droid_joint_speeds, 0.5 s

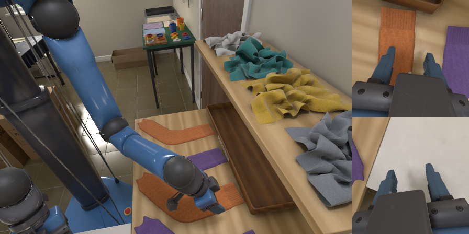R joints -36 4 118 -14 -99 22, 460 -1 140, 44 3 -90, 15 -99 4, 54. L joints 13 12 94 -23 -90 53, 531 411 74, 16 44 -88, 93 -36 -1, 54. Torso joints 682. Base. Camera 730 189 668, -67 37 -65, 54 84 -8

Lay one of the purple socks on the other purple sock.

[-0.04, 0.08, -0.20, 0.23, 0.13, -0.57, 0.43, -0.01, 0.15, -0.24, 0.01, 0.10, 0.02, 0.43, 0.000, 0.000, 0.000, 0.000]
